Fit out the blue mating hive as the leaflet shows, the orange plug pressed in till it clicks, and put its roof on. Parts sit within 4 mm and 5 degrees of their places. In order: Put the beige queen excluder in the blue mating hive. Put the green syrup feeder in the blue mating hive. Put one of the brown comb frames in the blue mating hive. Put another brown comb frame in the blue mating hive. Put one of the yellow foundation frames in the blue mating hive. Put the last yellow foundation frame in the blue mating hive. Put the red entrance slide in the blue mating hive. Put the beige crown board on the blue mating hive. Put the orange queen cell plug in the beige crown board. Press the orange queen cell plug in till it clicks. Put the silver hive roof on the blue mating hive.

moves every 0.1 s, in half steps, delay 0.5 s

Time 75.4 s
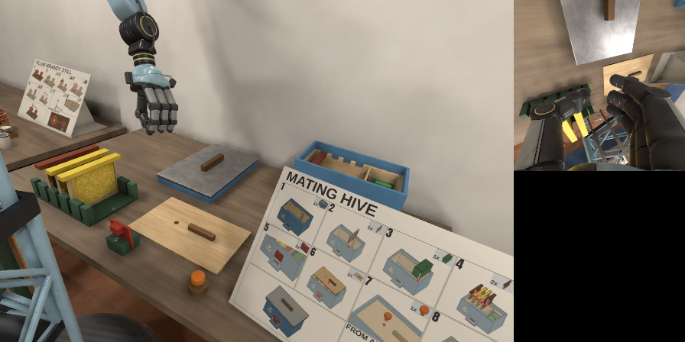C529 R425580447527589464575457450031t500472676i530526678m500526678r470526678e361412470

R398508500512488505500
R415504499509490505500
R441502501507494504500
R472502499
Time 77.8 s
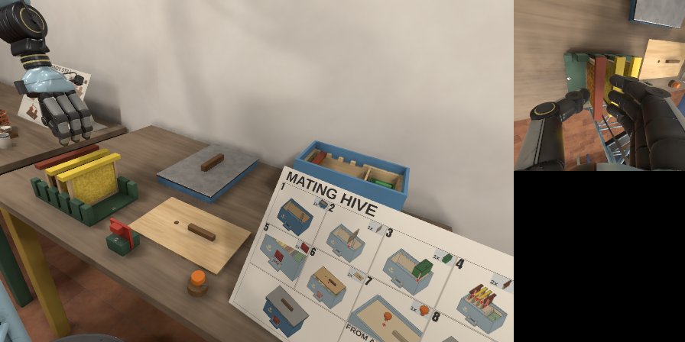C529 R380585429530594484583466457031t500472676i530526678m500526678r470526678e326409435

hold
hold
R500500497
hold
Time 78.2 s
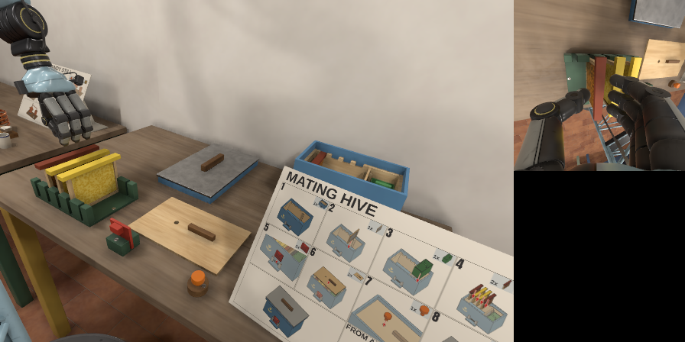C529 R380585429530594484583466457031t500472676i530526678m500526678r470526678e326409435

hold
hold
R507518495
R512536492500498500500
R514538494
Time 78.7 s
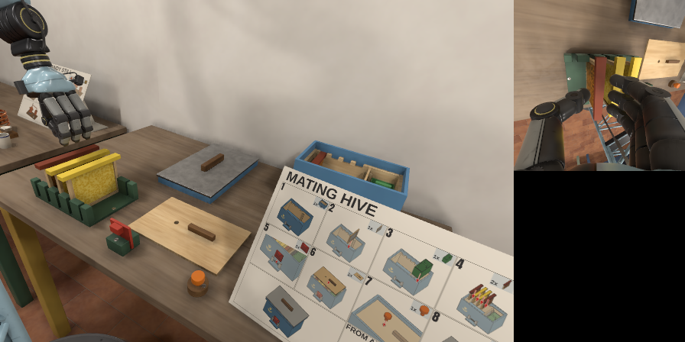C529 R380585428530594484583466457031t500472676i530526678m500526678r470526678e326409435

R510530495
R508526494
R507524495
R505514497
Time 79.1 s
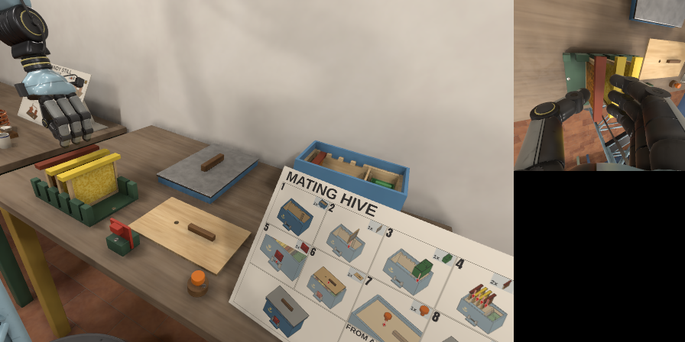C529 R382590428531594484584466457031t500472676i530526678m500526678r470526678e328413437

hold
R501500499
hold
Rt500501500i500498500m500498500r500498500
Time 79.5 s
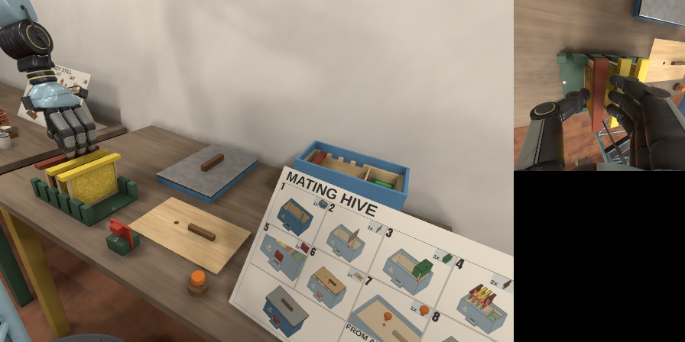C529 R383595427531594484584466457031t500472676i530526678m500526678r470526678e330419440

Rt500505500i500494500m500495500r500495500
Rm500495500r500495500
Rt500505500i500494500m500495500r500495500
Rt500505500i500494500m500495500r500495500
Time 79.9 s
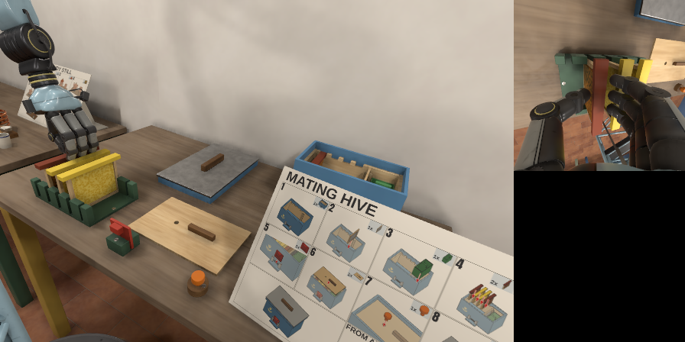C529 R383595426530594484584466457031t500472676i530526678m500526678r470526678e331419441

Rt500499500i500499500m500495500r500495500
Rt500506498i500496498m500497499r500497499
R500500500t500517494i500491497m500493497r500493497
Rt500527488i500486495m500488495r500488495
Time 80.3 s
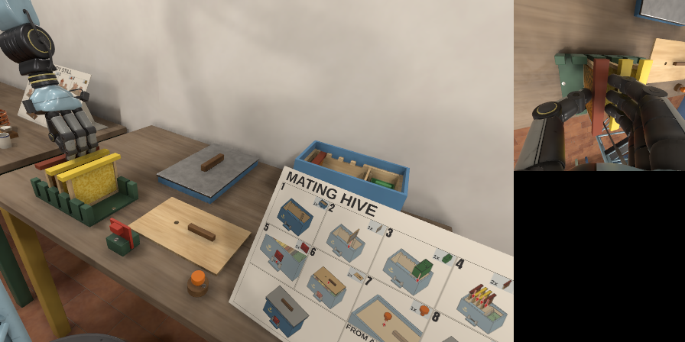C529 R383595426530594484584466457022t500476676i530520679m500521678r470520678e331419441

Rt500529486i500485494m500487494r500487494
Rt500528487i500484494m500485495r500486495
hold
hold
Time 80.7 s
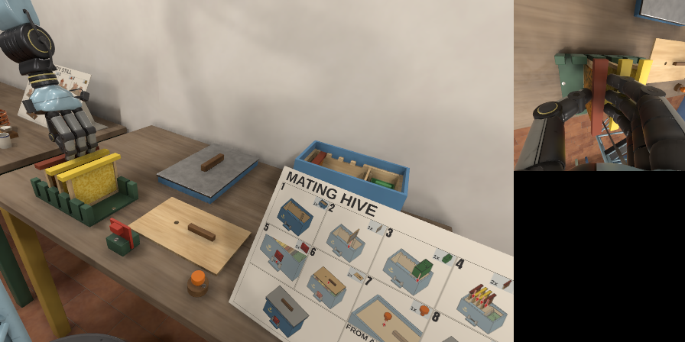C529 R383595427530594485584466457019t500477676i530519678m500519678r470518678e331419441

R500472500m500485494
R500442500
R500426500
R501422499
R501410501
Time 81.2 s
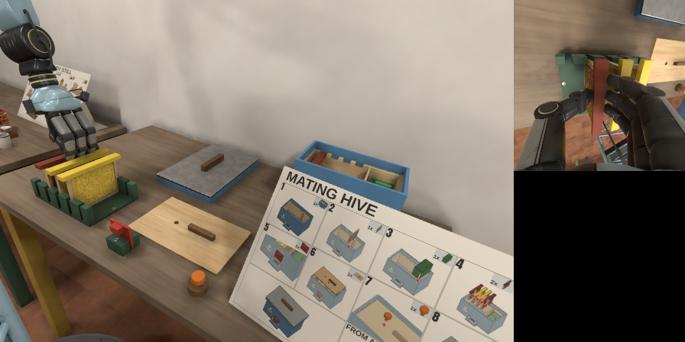C529 R383595427530594485584466457017t500478675i530519678m500518678r470518678e331419441

R501404501
R504414498
R511432499
R534448501
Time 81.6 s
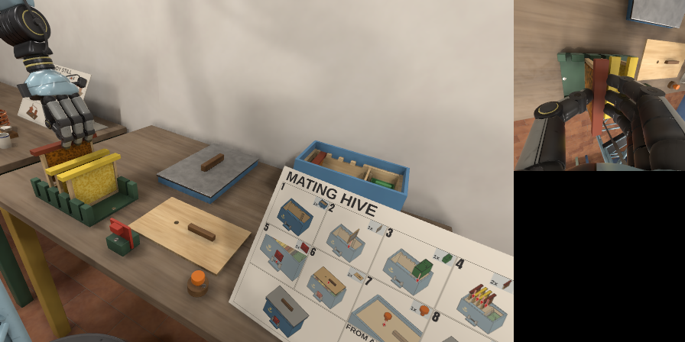C529 R383581426530594485584466457017t500478675i530518678m500518678r470518678e331405437

R558460501
R585468501
R602472502
R608476502499502499500
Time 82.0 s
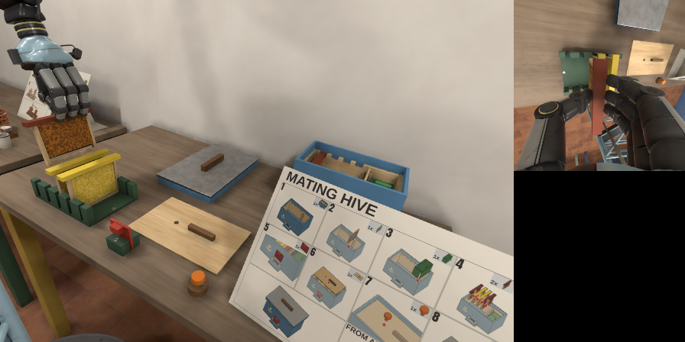C529 R384563427530594485584467457016t500478675i530518678m500518678r470518678e330388429

R608478502
R609480501
R609484501
R611486502
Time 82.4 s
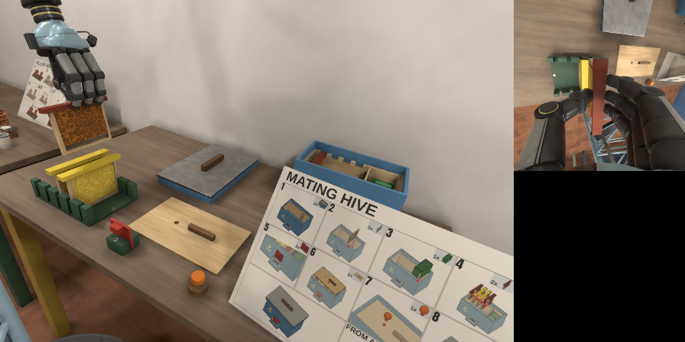C529 R401556427530594485584466457016t500478675i530518678m500518678r470518678e344381433

R609484503
R609484501i500486495m500486495r500485495
R609486501
R611488502
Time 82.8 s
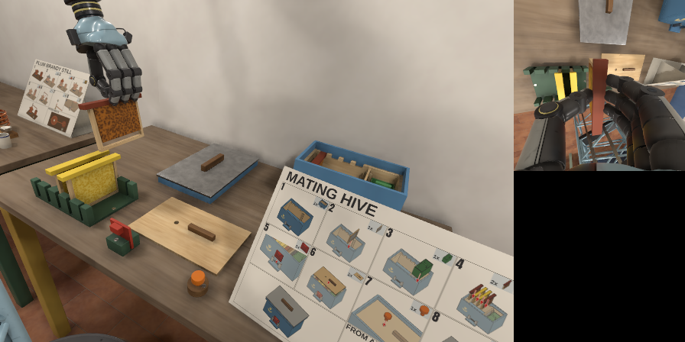C529 R427551428531594484583466457016t500478675i530518678m500518678r470518678e365378440

R611490502
R611490502
R609490501500502500500
R609490503
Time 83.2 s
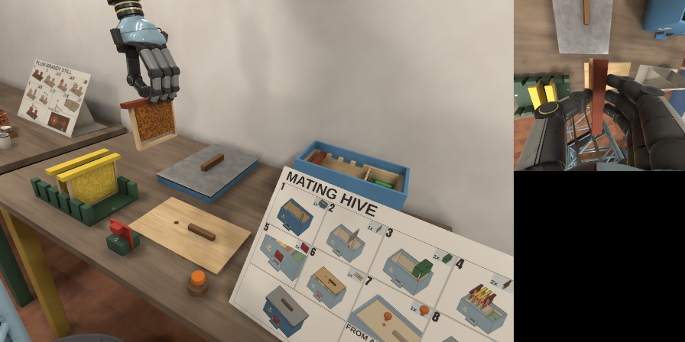C529 R448549428531594484583465457016t500478675i530518678m500518678r470518678e386376442

R611490502
R611492502501500499500e588500482
R609492501e588502479
R609492501e580508480
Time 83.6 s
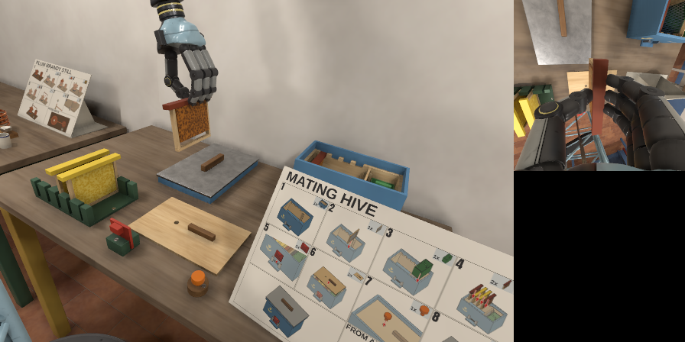C529 R472547429530594484583465456016t500478675i530518678m500518678r470518678e406375442

R611492502
R609494503
R611494502
R611496502
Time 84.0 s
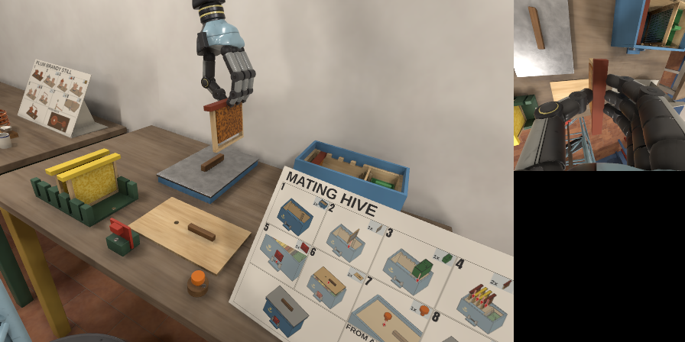C529 R496545429531594484583465456016t500478675i530518678m500518678r470518678e425376439

R611496502
R609498503501502499500
R608500502
R609502501
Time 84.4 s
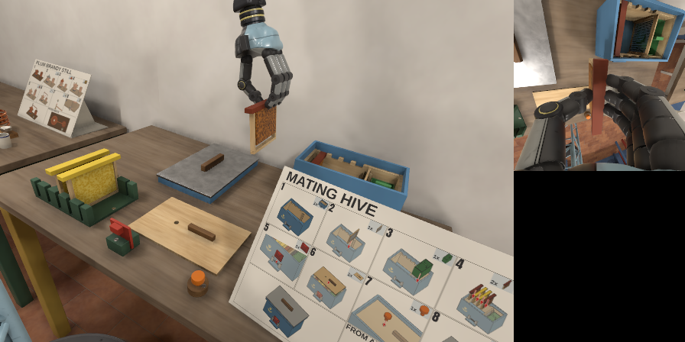C529 R520544430531594484583465456016t500478675i530518678m500518678r470518678e441379434

R611502502
R611504502
R609506503
R608510502
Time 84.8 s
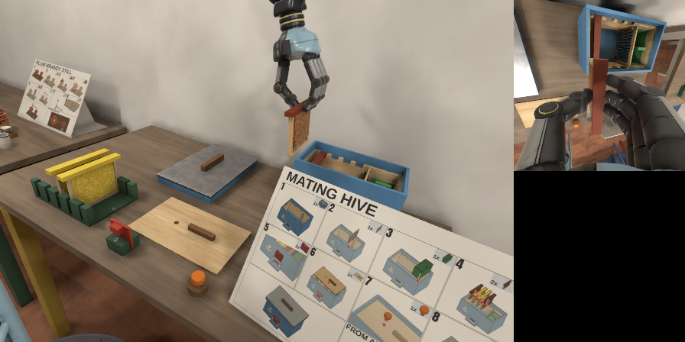C529 R546544431530594483582465455016t500478675i530518678m500518678r470518678e456385430

R605516502
R588518500
R567516500
R534510501
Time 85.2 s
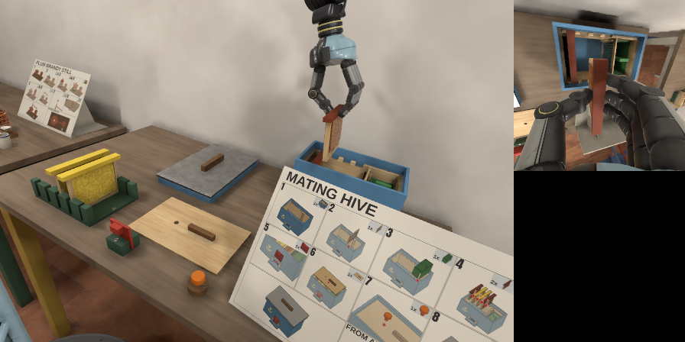C529 R567545431530594483582465455016t500478675i530518678m500518678r470518678e470395425

R510502501
hold
Rr500485494
hold
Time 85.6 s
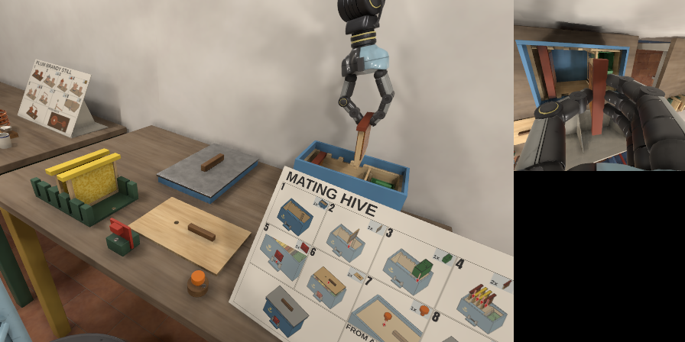C529 R586549432530594483582466455016t500478675i530518678m500518678r470518678e481408420

hold
hold
hold
hold
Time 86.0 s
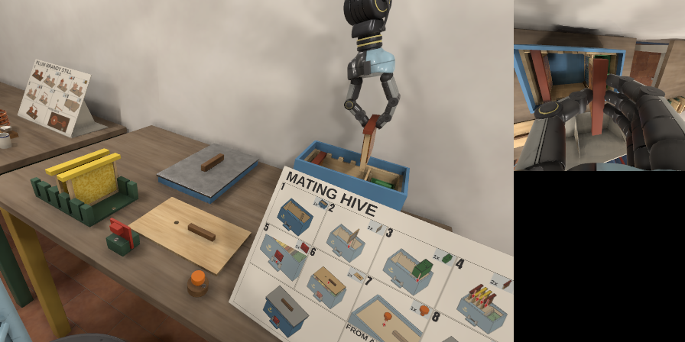C529 R588549432531594484582465455016t500478675i530518678m500518678r470518678e482409419

R501526501502500504500
R503554500502500510500e535542475
R503582497e536564481
R503592497503500503500e524574494
R497592500e514578502
R499582501e514574499
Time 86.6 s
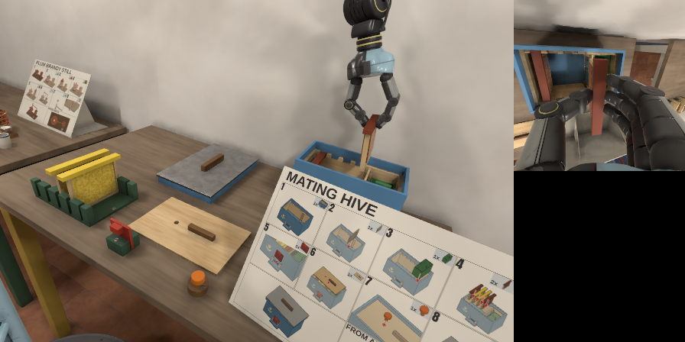C529 R588551432530594484583466455016t500478675i530518678m500518678r470518678e483410419

R500566500e508560499
R499552499e508544497
R497542500
R499536501
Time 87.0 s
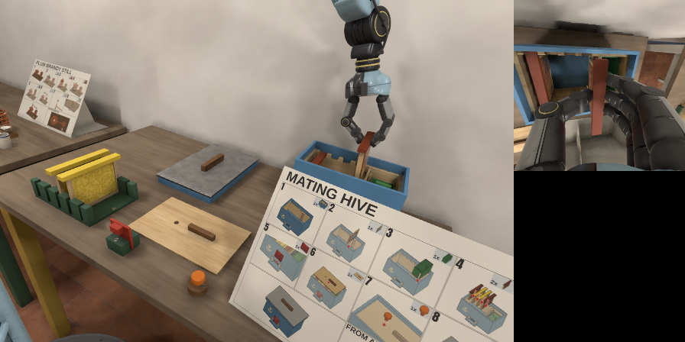C529 R588568432526595485584470454016t500478675i530518678m500518678r470518678e489426417

R499530499500500500500
R500516500
R496506502
R495502503
